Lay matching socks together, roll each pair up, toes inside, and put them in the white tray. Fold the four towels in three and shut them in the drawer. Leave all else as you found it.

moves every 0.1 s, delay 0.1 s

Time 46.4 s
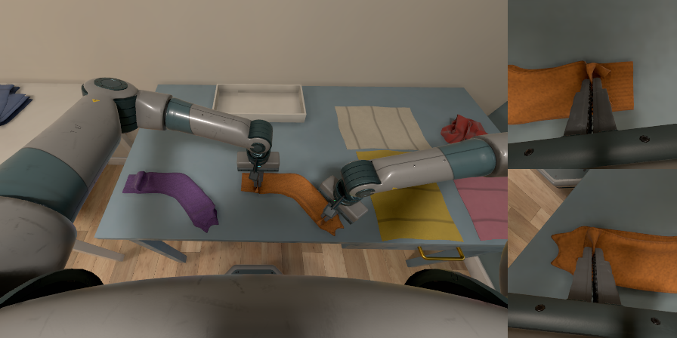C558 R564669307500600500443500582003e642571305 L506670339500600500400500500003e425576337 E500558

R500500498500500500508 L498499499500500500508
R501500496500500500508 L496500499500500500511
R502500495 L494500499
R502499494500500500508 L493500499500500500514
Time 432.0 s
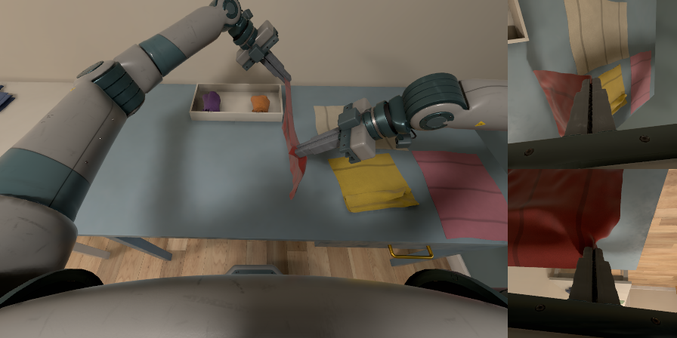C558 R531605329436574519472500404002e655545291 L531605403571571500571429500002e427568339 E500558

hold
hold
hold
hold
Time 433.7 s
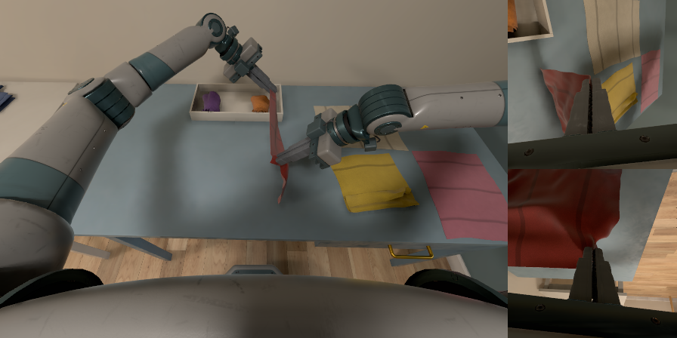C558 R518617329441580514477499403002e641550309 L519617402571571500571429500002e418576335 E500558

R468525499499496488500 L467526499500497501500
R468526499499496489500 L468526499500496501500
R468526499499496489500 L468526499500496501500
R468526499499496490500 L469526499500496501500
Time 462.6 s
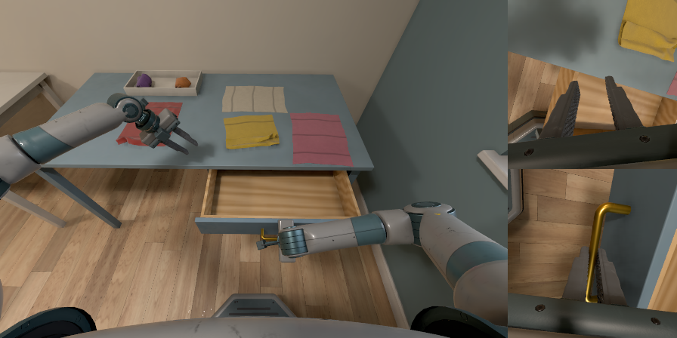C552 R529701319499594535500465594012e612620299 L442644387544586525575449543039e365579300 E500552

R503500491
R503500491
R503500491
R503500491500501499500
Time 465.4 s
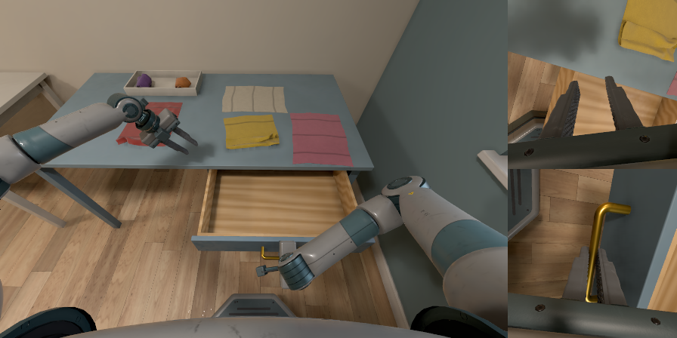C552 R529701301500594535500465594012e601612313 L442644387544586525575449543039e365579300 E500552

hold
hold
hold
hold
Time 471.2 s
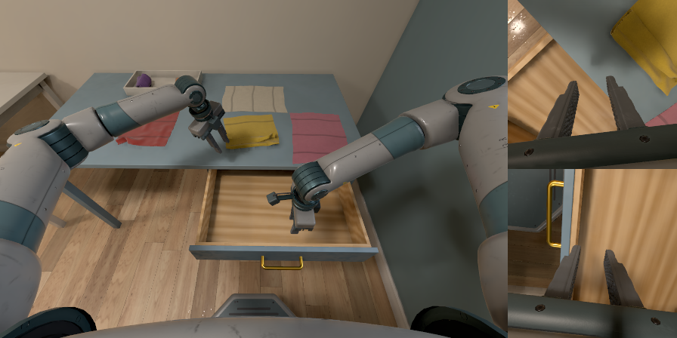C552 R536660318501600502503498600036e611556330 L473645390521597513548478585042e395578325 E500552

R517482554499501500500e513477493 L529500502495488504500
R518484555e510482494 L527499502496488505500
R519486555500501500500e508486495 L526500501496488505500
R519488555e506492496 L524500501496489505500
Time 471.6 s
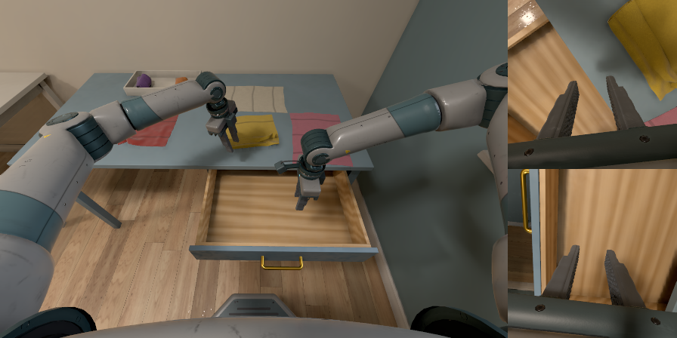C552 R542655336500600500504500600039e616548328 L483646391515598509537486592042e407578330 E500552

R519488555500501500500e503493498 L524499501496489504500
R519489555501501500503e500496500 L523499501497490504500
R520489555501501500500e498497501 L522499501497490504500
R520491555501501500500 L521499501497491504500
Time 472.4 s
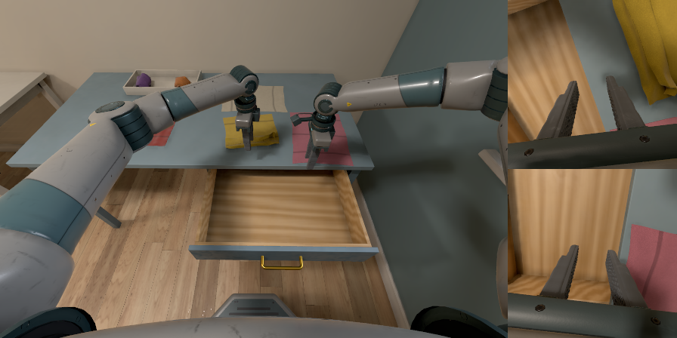C552 R555647374500600499506501600042e616544327 L498645393504600503515497599042e430575336 E500552

R515494542 L515499500498493503500
R510495530 L510499499499495502500
R505497516501500500500
hold
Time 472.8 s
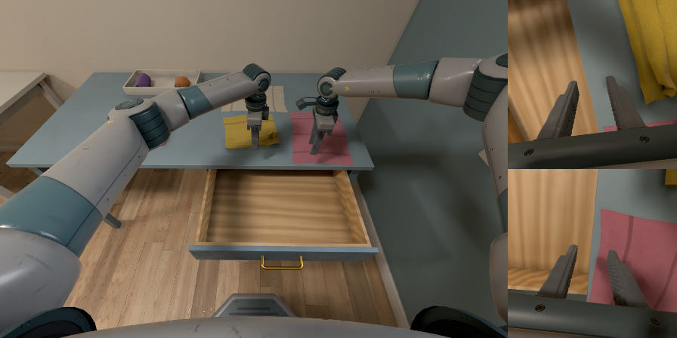C552 R560646390500600499506501600045e612546330 L504645393500600500507500600042e439574337 E500552

hold
hold
hold
hold
hold
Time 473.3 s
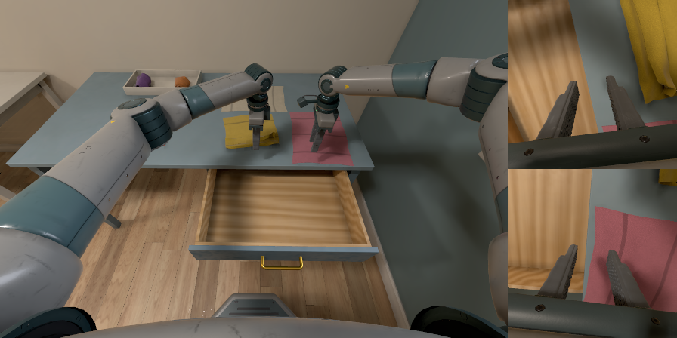C552 R561646391500600500506500600045e611547330 L505645393500600500506500600042e440574337 E500552

hold
hold
R498498498 L497499499
R497498499
L497500499
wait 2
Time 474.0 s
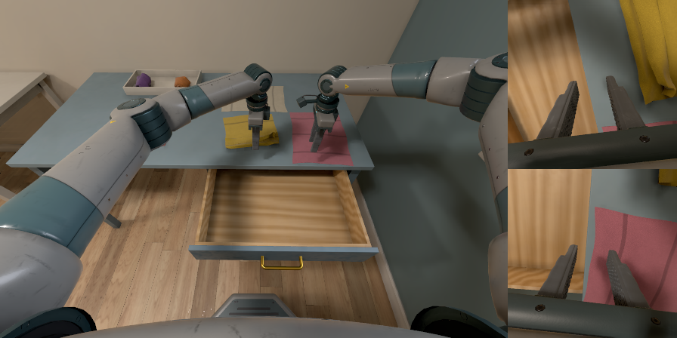C552 R560645391500600500506500600045e611547330 L504645394500600500506500600042e440574337 E500552

R499499498
hold
B501499500
B504492500
B509481500
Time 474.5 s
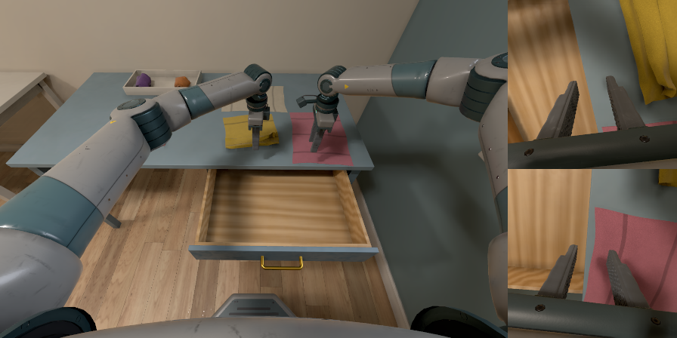C552 R560645391500600500506500600045e611547330 L504645394500600500506500600042e440574337 E500552

B515468500
L504500500 B520456500
B524448499
B526445499
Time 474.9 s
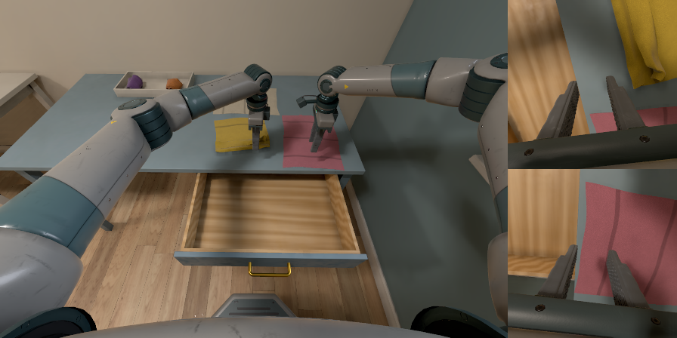C552 R561645392501600500506500600045e609547329 L505645394500600500506500600042e439574336 E500552

B527445499
B525448500
B521455500
B517464500
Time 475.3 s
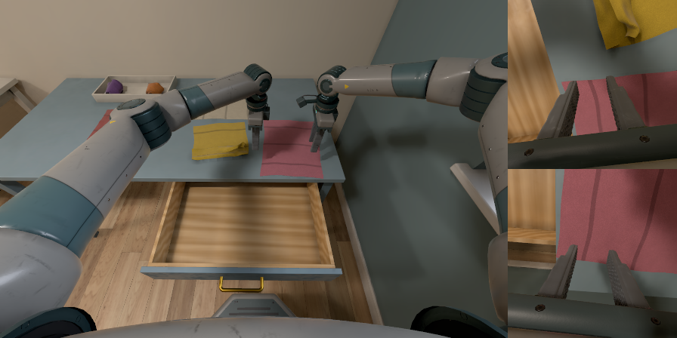C553 R560646391500600500506500600045e608547328 L504645393499600500506500600042e436574336 E500552

B511476500
B505489500
hold
hold
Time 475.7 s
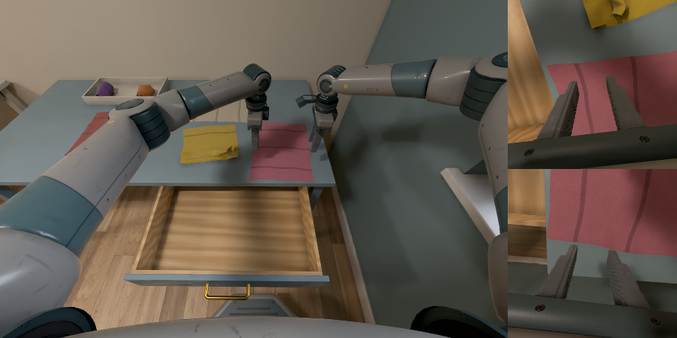C553 R559646391500600500506500600045e609546329 L503645393499600500506500600042e437574336 E500552

hold
hold
hold
hold
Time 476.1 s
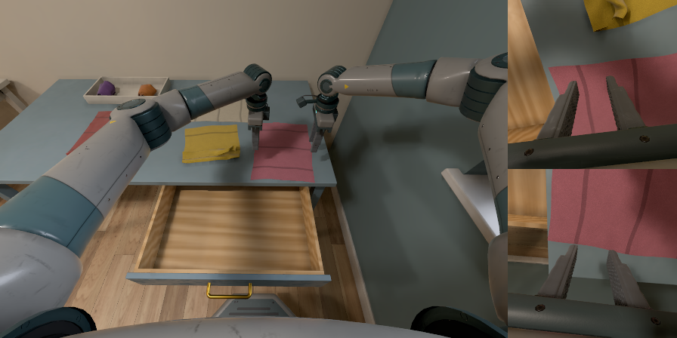C552 R560645391500600500506500600045e611547330 L504645394500600500506500600042e440574337 E500552

hold
hold
hold
hold
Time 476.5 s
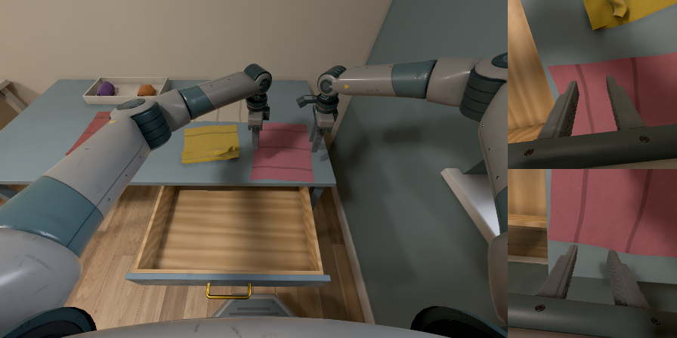C552 R560645391500600500506500600045e611547330 L504645393500600500506500600042e440574337 E500552

hold
R500505499 L500505500
R500513500 L500513501
R500523501 L500524502
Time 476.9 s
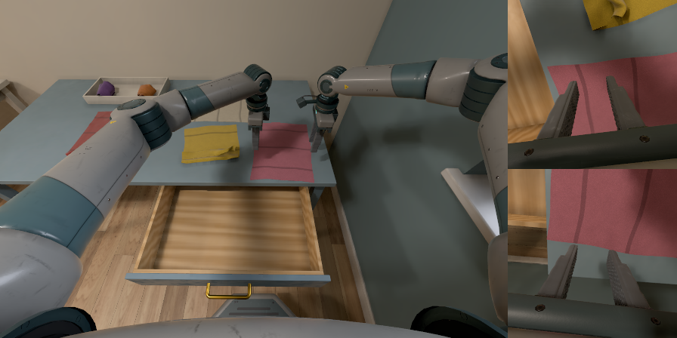C552 R560646391500600500506500600045e611547330 L504646394500600500506500600042e440574337 E500552

R500531503 L501532504500501500500
R500536503 L502536505
R500539503 L502538505
R501539502 L503538505
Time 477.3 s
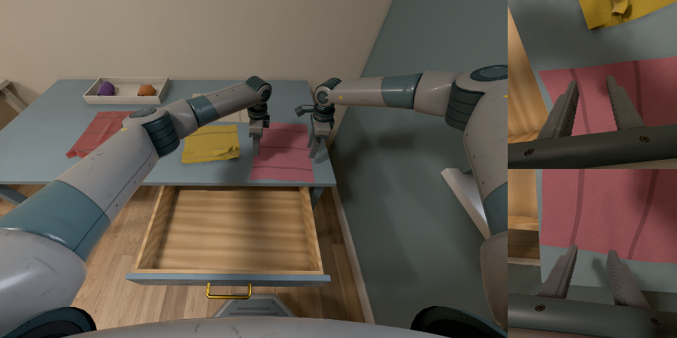C552 R560657392500600499506501600045e609553331 L505657395499600499506501600042e444579336 E500552

R501537502501501500500 L502538504
R501532502 L502532504501501500500
R500525501 L501525502
R500514500 L500514501
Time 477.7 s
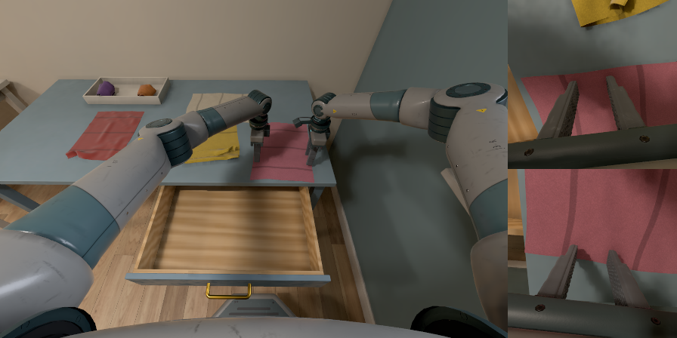C552 R561669394500600500507500600045e606562332 L506669397499600499507501600042e450585334 E500552

L499506500
R499500499
hold
R499499499
hold
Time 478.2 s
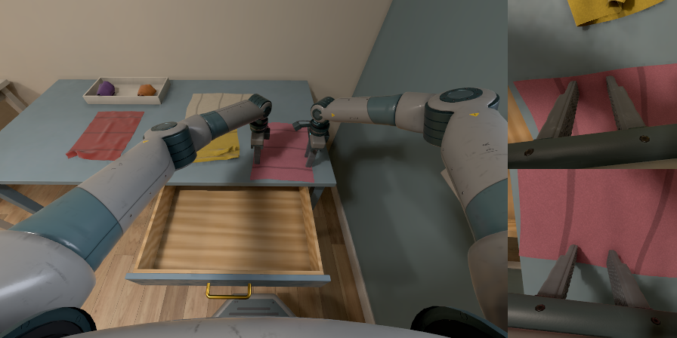C552 R561672394500600500507500600045e605564332 L506672398499600500507500600042e453587333 E500552

R499500499 L499499498
R499501499 L499501498
R499502499 L499502498
R499503499 L499503498
R499504499500500500497 L499503498
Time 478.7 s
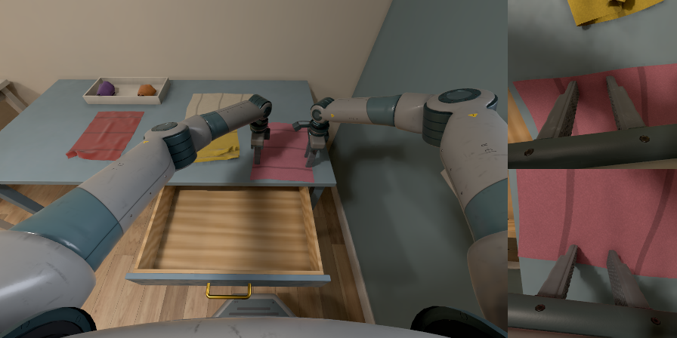C552 R561673394500600500507500600045e604565332 L506673398499600500507500600042e453587333 E500552

R499503499
hold
hold
hold
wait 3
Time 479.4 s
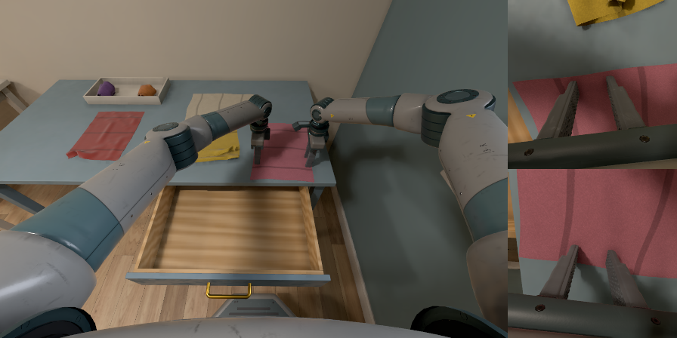C552 R561673395500600500507500600042e604565333 L506673398499600500507500600042e454587334 E500552

R499502499500500500496 L499502498500500499496
hold
hold
R499502498500500500497 L499502499500500500497
hold
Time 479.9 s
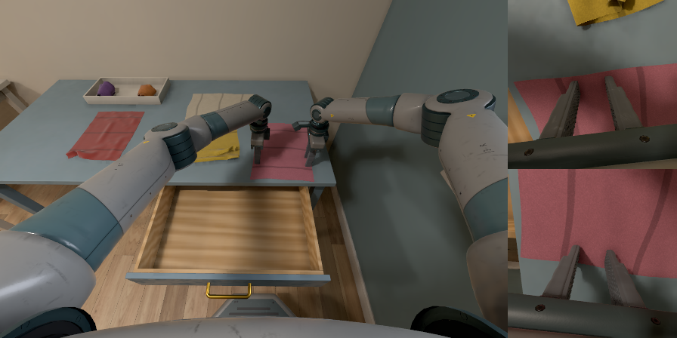C552 R561673395500600500507500600035e604565333 L506673398500600500507500600036e453587333 E500552

hold
R500501498500500500496 L499502498500500500496
hold
R500502499
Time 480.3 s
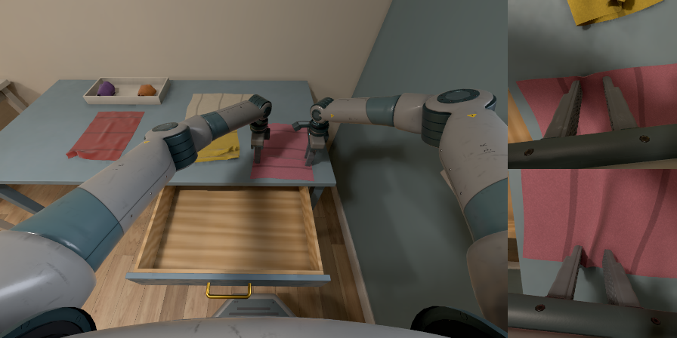C552 R561673394500600500507500600032e604565332 L506673398500600500507500600032e453587333 E500552

hold
R500502499500500500493 L498501498500500500493
hold
L498502499
hold
R500502498500500500494 L499502498500500500493
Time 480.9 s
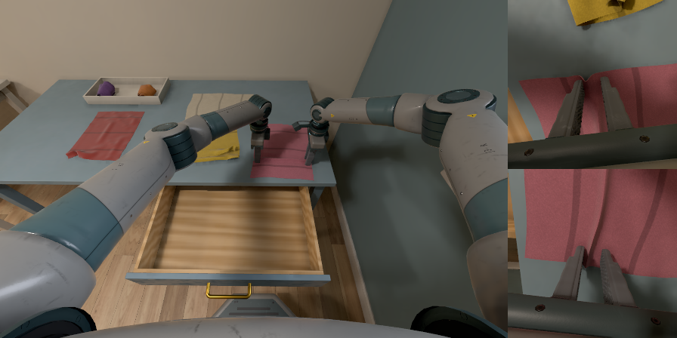C552 R561673394500600500507500600025e604565332 L506673398500600500507500600026e453587333 E500552

hold
hold
hold
R500502498500500500493 L498502498500500500493
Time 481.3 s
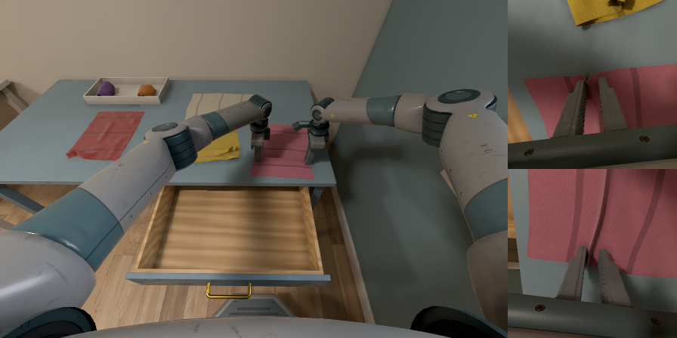C552 R561673394500600500507500600019e604565332 L506673398499600500507500600019e453587333 E500552

hold
hold
hold
R500502499500500499496 L498502499500500500495
hold
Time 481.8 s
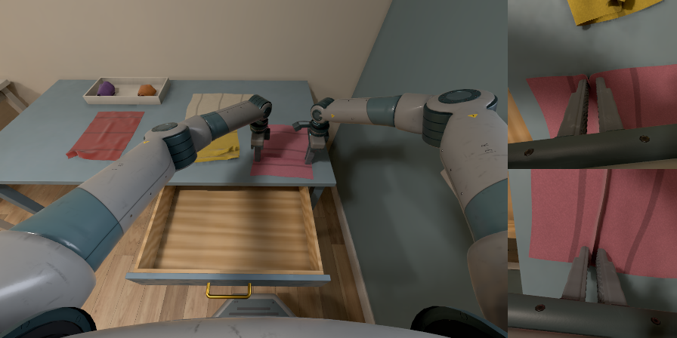C552 R561673394499600500507500600012e604565332 L506673398500600500508500600013e453587333 E500552

R500502499
hold
L499503498500499500495
hold
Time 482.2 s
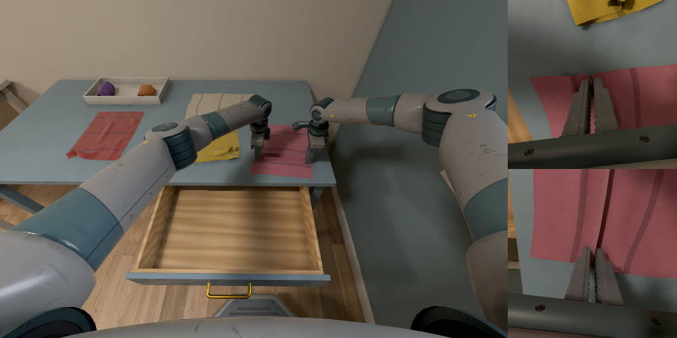C552 R561673395500600500507500600008e604565333 L506673398500600500508500600007e453587333 E500552

L498502498
hold
hold
hold
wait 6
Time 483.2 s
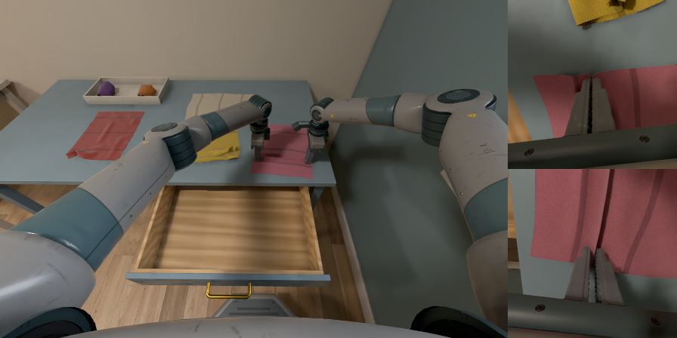C552 R561673394500600500507500600008e604565332 L506673398500600501507499600002e453587333 E500552

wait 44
R500500499 L498501499
R500499499 L498500499
hold
R500499499500500500495
L498500498
hold
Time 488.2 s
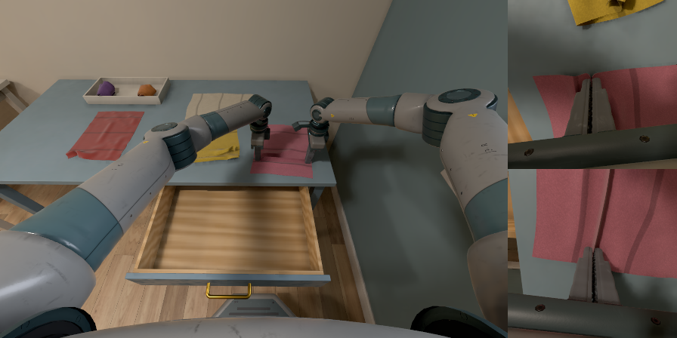C552 R561672394500600500507500600002e604565332 L506672398500600500507500600002e453587333 E500552

hold
hold
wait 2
R499492499 L498492498
R499483499 L498484498
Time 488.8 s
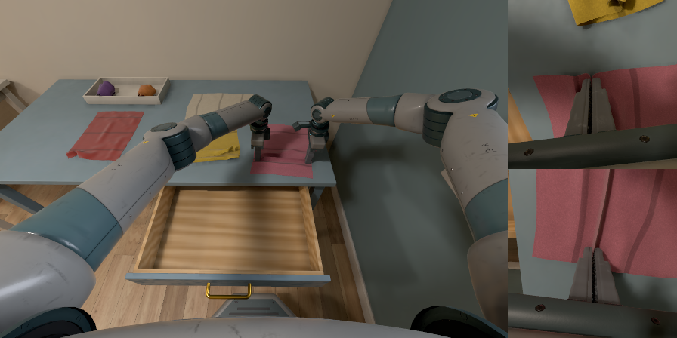C552 R561672394500600500507500600002e605564332 L506672398500600500507500600002e452587333 E500552

R499471499 L498471499
R500462498 L498461498499501499500
R500456498 L499455498
R499454498499499500500 L499453498
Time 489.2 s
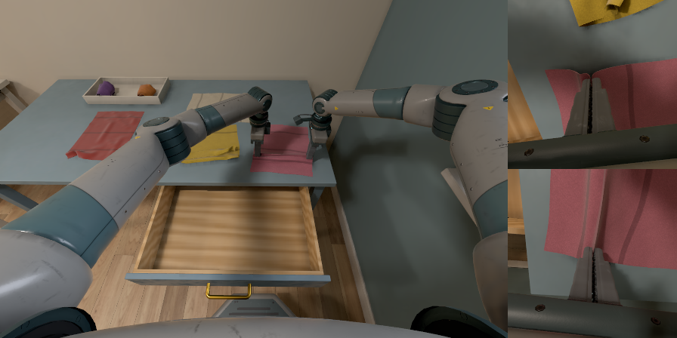C552 R561663394500600501507499600002e607560331 L506663398500600500507500600002e449584334 E500552

R499453498 L498454498
R498453497 L497453497
R498454496 L497454495500499500500e493477507
R497454494 L496454493e491475507
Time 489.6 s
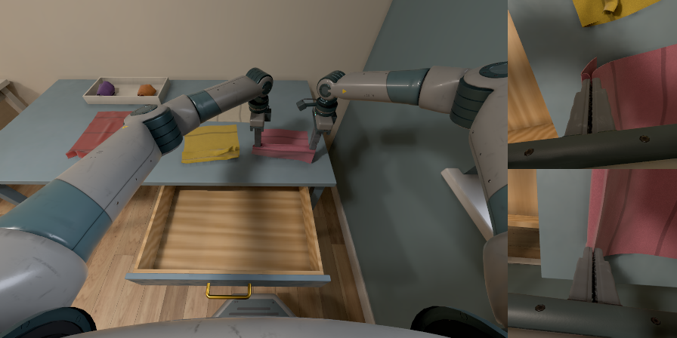C552 R561648394499600500506500600002e610551330 L506648397501600500508500600002e445577336 E500552

R496454493500499499500 L495454492e490477505
R495454491 L494454490e491478505
R494455490 L494455488
R494456488e501475497 L493456486499499501500
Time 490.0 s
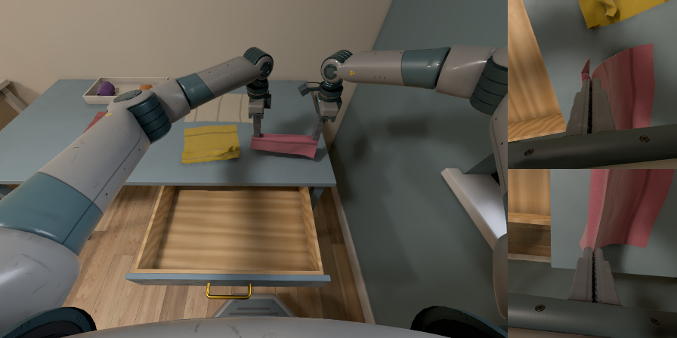C552 R560633392500600500506500600002e613543329 L505633395501600500507500600002e440570338 E500552

R493457485499499500500e502476496 L491458483
R491459481e502475495 L490460479499498500500
R490463477499498500500e504479494 L488463474
R488466473 L487466470
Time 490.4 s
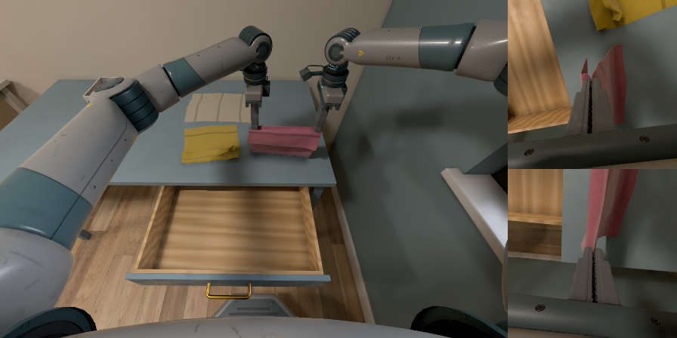C552 R557618386500600500505500600002e615531326 L502618389501600500505500600002e433562339 E500552

R487470469500498500500 L486470466500499500500e474482499
R486474466 L485475463499498501500e473479498
R486482463500498500500 L485482460499498501500e473482497
R486489461 L485490457e473482496
